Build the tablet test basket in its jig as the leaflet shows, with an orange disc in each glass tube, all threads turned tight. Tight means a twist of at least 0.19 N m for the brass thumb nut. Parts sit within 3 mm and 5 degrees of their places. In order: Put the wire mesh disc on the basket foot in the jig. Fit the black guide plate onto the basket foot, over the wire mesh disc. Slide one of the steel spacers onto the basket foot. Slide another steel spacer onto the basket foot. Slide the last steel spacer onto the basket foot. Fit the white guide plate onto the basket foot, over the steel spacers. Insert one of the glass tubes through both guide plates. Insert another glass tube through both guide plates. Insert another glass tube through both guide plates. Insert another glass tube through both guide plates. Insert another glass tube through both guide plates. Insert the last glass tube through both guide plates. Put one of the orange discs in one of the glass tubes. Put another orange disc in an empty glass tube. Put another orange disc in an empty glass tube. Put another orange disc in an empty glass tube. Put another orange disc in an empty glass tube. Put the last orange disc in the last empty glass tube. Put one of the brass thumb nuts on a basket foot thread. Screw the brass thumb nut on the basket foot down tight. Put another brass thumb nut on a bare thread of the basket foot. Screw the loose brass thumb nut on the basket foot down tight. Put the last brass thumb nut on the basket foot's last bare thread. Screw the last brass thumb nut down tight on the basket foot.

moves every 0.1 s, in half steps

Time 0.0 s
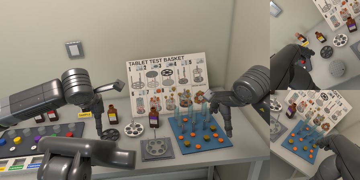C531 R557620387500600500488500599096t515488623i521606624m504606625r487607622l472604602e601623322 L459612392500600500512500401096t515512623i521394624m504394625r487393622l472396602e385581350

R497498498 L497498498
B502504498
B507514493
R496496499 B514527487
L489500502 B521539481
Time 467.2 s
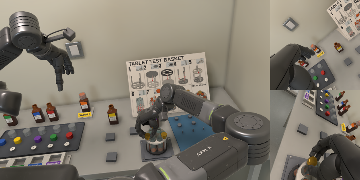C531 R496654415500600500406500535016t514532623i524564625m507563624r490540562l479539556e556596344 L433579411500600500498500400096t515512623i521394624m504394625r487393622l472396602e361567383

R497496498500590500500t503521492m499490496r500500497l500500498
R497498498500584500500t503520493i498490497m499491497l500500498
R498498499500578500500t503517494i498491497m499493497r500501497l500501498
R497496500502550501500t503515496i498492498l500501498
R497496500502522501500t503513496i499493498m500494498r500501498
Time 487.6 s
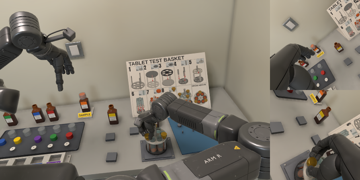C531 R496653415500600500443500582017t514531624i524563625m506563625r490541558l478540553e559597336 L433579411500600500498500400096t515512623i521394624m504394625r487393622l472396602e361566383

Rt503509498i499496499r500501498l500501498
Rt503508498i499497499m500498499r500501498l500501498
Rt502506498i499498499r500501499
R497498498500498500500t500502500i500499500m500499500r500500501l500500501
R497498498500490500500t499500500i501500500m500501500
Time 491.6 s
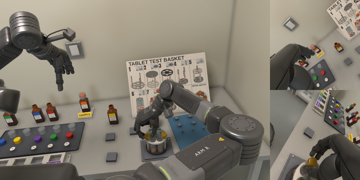C531 R496653415500600500400500499023t514528624i524566625m506566625r491540559l478540554e553600348 L433579411500600500498500400096t515512623i521394624m504394625r487393622l472396602e361566383

R497496498502466501500l500500503
hold
R500498497r500500502l500500502
hold
Rt501504500i500497500m500497500r500501504l501499503
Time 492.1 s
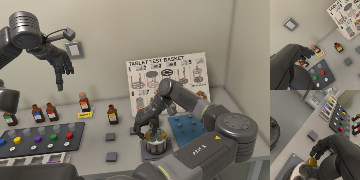C531 R496653415500600501400500492024t514527624i524566625m506566625r491540563l478540557e551601351 L433579411500600500498500400096t515512623i521394624m504394625r487393622l472396602e361566383

R498498499498502499500t501506499i499497500m500498500
R498498499498516499500t502516496i499492498m500493498r499501500l501499500
R497498498500548500500t503524492i498489497m500490496r499500497l500500497
R498498496501580498500t502514496i499494498m500495498l501500497
R498496496501596498500t502514496i499493498m500495498r500500497l501501497e534480438
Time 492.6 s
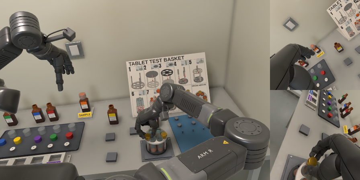C531 R496654415501600500405501530017t514531624i524563625m506564625r490540563l479539556e555601345 L433579411500600500498500400096t515512623i521394624m504394625r487393622l472396602e361566383

R497496498502594501500t502512496i499494498r500500497l501501498
R497496498502588501500t502511497m500495498l500500498
R497498498502582501500t502510497r500501497l500500498
R497496500502558501500i499495499m500496499l500500498
Rr500501497l500501498
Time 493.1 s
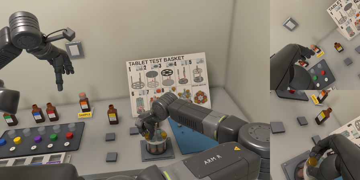C531 R496654415500600501441500581017t514531624i524563625m506564625r490541559l479540553e559597335 L433579411500600500498500400096t515512623i521394624m504394625r487393622l472396602e361566383

R498496499500506500500t503511497l500501498
Rr500501498
Rt503509498l500501499
Rm499497499r500501499l500501499
Rt502508498i499496499r500501499
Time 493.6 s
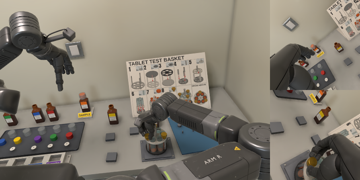C531 R496654415500600500443500582018t515531624i524563625m506563625r490542556l478542551e560597335 L433579411500600500498500400096t515512623i521394624m504394625r487393622l472396602e361567383

R497496498m500498499
Rt502507498
Rr500500501l501500501
hold
Rt502508498
Rt502509498m500497499
Rt501506499i499497499m500498499
R497496498500498500500t500501500i500499500m500499500
R498496499500484500500t500499500i500501500m500501500
R498496499498456499500t500498500i500502500m500502500
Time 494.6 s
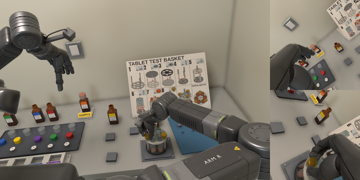C531 R496653415500600500442500581019t514530625i524564626m506564625r490542557l479542552e559598336 L433579411500600500498500400096t515512623i521394624m504394625r487393622l472396602e361566383

R498498499498432499500i500502500m500502500
R498498499500416500500
R498498499502408501500
R497498498502402501500t500499500i500501500r500498502l500499501e468506561
R497498498500406500500r500499504l501497503
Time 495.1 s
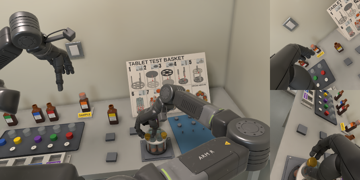C531 R496654415500600500402500520023t515528624i524566626m506566625r490542557l479542552e555600345 L433579411500600500498500400096t515512623i521394624m504394625r487393622l472396602e361567383

R497496498500436500500l501497504
R497496498500472500500m500501500r500500502
Rr500499505l500500502
Rl500500502
Rr500499503
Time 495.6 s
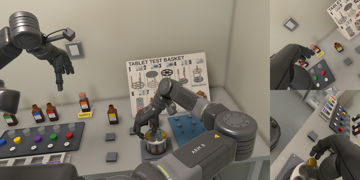C531 R496653415500600500400500491025t514527624i524567626m506567625r491540564l479539556e551600351 L433579411500600500498500400096t515512623i521394624m504394625r487393622l472396602e361566383

Rr500500502l500500502
Rl500500502
R498500499
hold
Rl500500501
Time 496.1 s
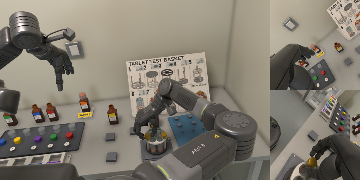C531 R496654415500600500400500492025t514527624i524567626m506567625r491540566l479539559e551600351 L433579411500600500498500400096t515512623i521394624m504394625r487393622l472396602e361567383

hold
hold
R498498499501502498500t501504500i500496500m500496500
R498498499500510500500t501509498i499495499m500496499r500500499l500500499
R498496499500542500500t500502500i500497500m500499500r499500500l501500500
R497496498500574500500t500503499i499497499m500499499
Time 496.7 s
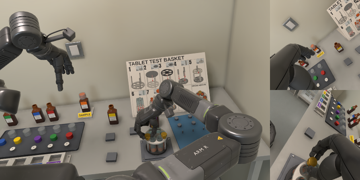C531 R496654415500600500401500511020t514530624i524564626m506565625r490540566l479539559e553600349 L433579411500600500498500400096t515512623i521394624m504394625r487393622l472396602e361567383

R498496496503590500500t501510497i499494498m500496498r500500498l500501498
R498496496502592501500t503517494i498491497m499492497r500500497l500500497e529484442
R498496499502588501500t503519494i498490497m499491497l501500497
R497496500500584500500r500500497l501501498
R496496499500566500500r500500497l501501498
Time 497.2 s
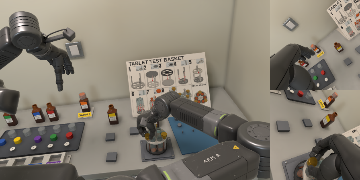C531 R496654415501600500436500577017t514531624i523563625m506563624r490540562l479540556e559597336 L433579411500600500498500400096t515512623i521394624m504394625r487393622l472396602e361566383

R497496500500534500500l500500498
Rt503517495m500493498r500500497l500500498
R498496499500502500500t503515496i499492498m500494498l500500498
R498496499t503514496i499493498m500495498r500501497l500501498
Rt503513496l500501498
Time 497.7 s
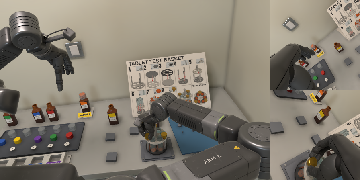C531 R496654415500600500443500582017t514531624i524563625m506563625r490540558l479540553e559597336 L433579411500600500498500400096t515512623i521394624m504394625r487393622l472396602e361566383

Rt502511497i499494498m501496498
Rt502510498i499495499m501497499r500501499l500501499
Rt502509498l500501499
R497494498t501508498m500497499r500501499
Rt501507498i499496499m500498499r499501499
Rt501506498
Rt501505499i500497499m500499499r500501501l501500501
Rt501504499l501499502
Ri500498499r500500501l501499501
R498496499500498500500t500502500i499499500m500499500r500500499l500500499
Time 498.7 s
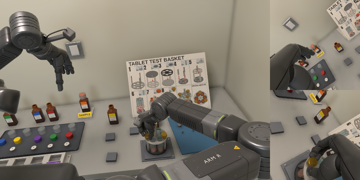C531 R496653415500600500443500582019t515530624i524563626m506564625r490542557l479541552e559597336 L433579411500600500498500400096t515512623i521394624m504394625r487393622l472396602e361566383

R498496499500492500500t500499500i499501500m500500501
R497496498500466500500t500499500i500502500m500501500
R500498497500438500500t500498500i500502500m500502500
R498498499500418500500i500502500
R498498499500408500500t500499500e479506546
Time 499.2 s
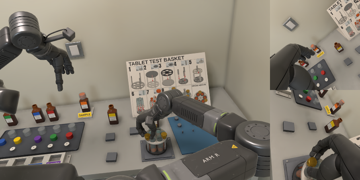C531 R496653415500600500417500556023t515528625i524566626m507566625r490542556l478542551e558598339 L433579411500600500498500400096t515512623i521394624m504394625r487393622l472396602e361566383

R497498498500404500500r499500500
R497498498500404500500i500501500r500499504l501498502
R497496498502426501500l500498505
R497496498502464501500r500499507l500499504
R498496496500490500500r500499505l500499503
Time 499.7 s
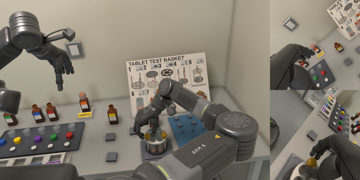C531 R496653415499600500400500492024t515527625i524567626m507566625r490541561l478540555e551600351 L432579411500600500498500400096t515512623i521394624m504394625r487393622l472396602e361567383

Rr500499504
R498498499l500500502
Rt500504500i500496500m500497500r500500502l501500504
R498498499501502498500t501506499i500496499m500498499l501500503
R498498499501512498500t502516496i499491498m499493498r500500499l501500500
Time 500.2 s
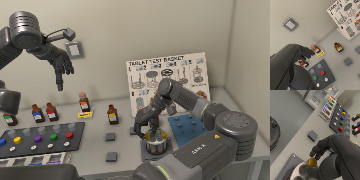C531 R496653415500600500400500492021t515529625i524564626m507564625r490540566l479539559e551600351 L433579411500600500498500400096t515512623i521394624m504394625r487393622l472396602e361567383

R498498499500546500500t502520494i499491497m499492497r500500497l500500497
R497498498500578500500l501500497e531486446
R498496496500590500500t502518494i499491497m500492497r500500497l501500497
R497496498502592501500t502516495i498492498r500500497
R497498498502588501500t502514496i498493498m500493498l500500498
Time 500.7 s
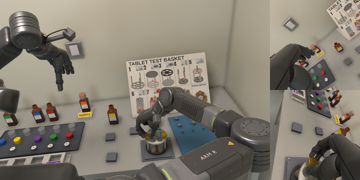C531 R496653415500600500414500551016t514531624i524562625m506563625r490540561l479539555e558598339 L433579411500600500498500400096t515512623i521394624m504394625r487393622l472396602e361566383

R497496498500584500500t502513496m500494498r500500497l500500498
R498496499500562500500t502512496i499494498m500495498l500500498
R497498500500530500500t502510497i499495498m500496498r500501497l500501498
Rt502509498i499496499
R498496499500502500500m500496499l500501499
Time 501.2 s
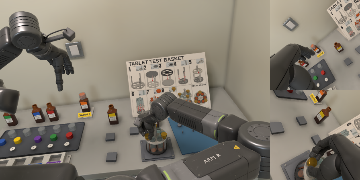C531 R496653415500600500443500582017t514530624i523562625m506563624r490541558l479540552e559597336 L433579411500600500498500400096t515512623i521394624m504394625r487393622l472396602e361566383

Rt503512497i499495499m500495499r499501499l500501499
hold
Rt501508498i500496499m500497499r500501499
R498498499500498500500t500502500i500499500m500499500r501500500
R498498499500488500500t499499500i500501500m500501500l500499501
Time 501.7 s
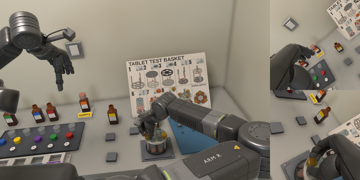C531 R496653415500600500443500582018t515530624i524563625m506563625r490542557l478541551e559597336 L433579411500600500498500400096t515512623i521394624m504394625r487393622l472396602e361566383

R498500499498462499500t500499500i499502500m500502500r500499501
R498500499498436499500t500498500i500502500m500503500
R498498499500418500500
R498496499502408501500i500501500
R497496498502402501500m500499500
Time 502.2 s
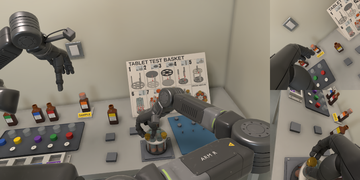C531 R496653415500600500408500540023t514528625i524566626m506566625r490541558l478540552e557599341 L433579411500600500498500400096t515512623i521394624m504394625r487393622l472396602e361566383

R497498498500404500500
R497498498500430500500m500499500r500500502l501500502
Rm500501500r500500504l501498503
R500496497500492500500l501499505
R500496497
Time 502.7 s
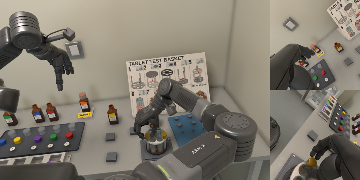C531 R496653415500600500400500492024t515527625i523566626m506566625r491540561l479539555e551601351 L432579411500600500498500400096t515512623i521394624m504394625r487393622l472396602e361566383

Rr500500502
Rt500504500i500497500m500496500r500500504l500500503
R497498498501502498500t501507498i500497499m500497499l500500502
R497498498501516498500t500502500i500499500m500499500
R498498499501550498500t501505499i500498500m500499500
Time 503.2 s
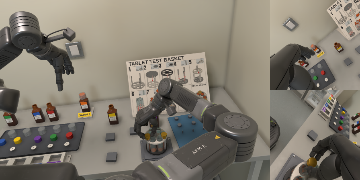C531 R496653415500600500400500495020t515529624i523564625m506564625r491540565l479539559e552601350 L433579411500600500498500400096t515512623i521394624m504394625r487393622l472396602e361566383

R498498499500580500500t501511498i500496499m500496499r500500499l500500499
R498498496500594500500t502515496i499492498m500493498r500500497l501500497
R498496496502594501500t502512497i499493498m500495498e528482444
R497496498502590501500r500500497
R497498498502582501500t503509498i499495499r499500497l501500497
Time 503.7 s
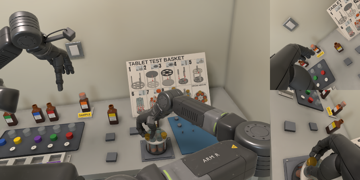C531 R496654415500600500424500565017t513531624i524563625m506563625r491540562l479539557e559598337 L433579411500600500498500400096t515512623i521394624m504394625r487393622l472396602e361566383

R496496499500556500500t503508498m500497499
R496496499500524500500t504506498i499496499r500500497
R496496499500506500500t504505499i499497499m500498499r500501498l500501499
Rt504504499
Rt503505499m500499500r500501501
